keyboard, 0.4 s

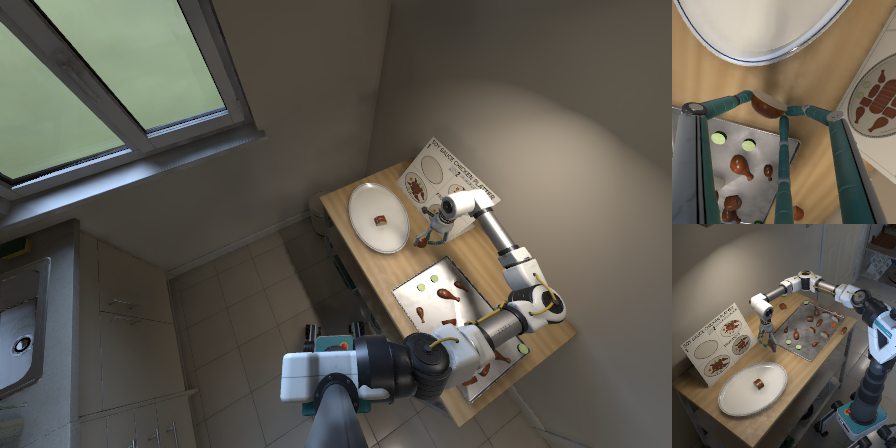R 406 948 441, 0 100 0, 95 0 30, 38, tips 0 -59 201, 7 4 199, -7 4 199. Base. Camera 1036, -1 87 49, 100 1 0

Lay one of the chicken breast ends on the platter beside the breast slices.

> a70 w55 e2 x15
